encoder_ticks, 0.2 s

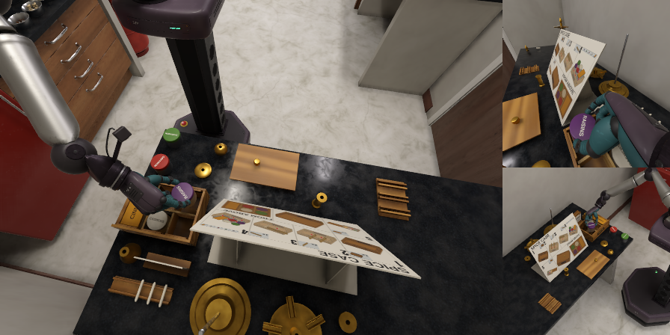R joints 30 85 57 77 -12 34 -39, 578 198 139, -40 43 -81, 71 70 2, 35, tips 15 12 124, 15 80 125, 6 45 63, -10 43 56, -22 42 51. Torso joints 795. Base. Camera 744 417 699, -44 -8 -90, -19 98 0
2393,3020,2692,2922,1911,2434,1603,35,15,12,124,15,80,125,6,45,63,-10,43,56,-22,42,51,795,0,0,2048

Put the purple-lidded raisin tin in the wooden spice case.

2393,3022,2692,2922,1910,2432,1603,19,16,25,123,16,68,124,6,45,63,-10,44,56,-21,42,51,795,0,0,2048
